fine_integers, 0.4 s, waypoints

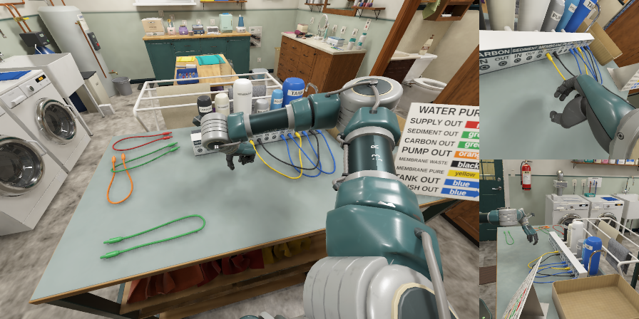R 486 -308 936, 7 4 -100, 16 -99 -2, 31, tips 15 24 124, 24 70 125, 6 70 125, -10 41 66, -22 39 60. Base. Head -36 43. Camera 120 -53 1374, 59 -43 -68, -59 -81 0
48599,-30791,93646,-30992,-2428,-1143,3084,1518,2377,12409,2361,6967,12533,639,6955,12488,-1009,4055,6606,-2161,3933,5959,0,0,0,-6270,7492

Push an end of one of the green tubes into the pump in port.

48472,-15660,93172,-29430,-9818,-920,3076,1518,2384,12410,2364,6961,12535,639,6949,12491,-1044,4087,6548,-2108,3943,5889,-4,-24,1,-6260,7492
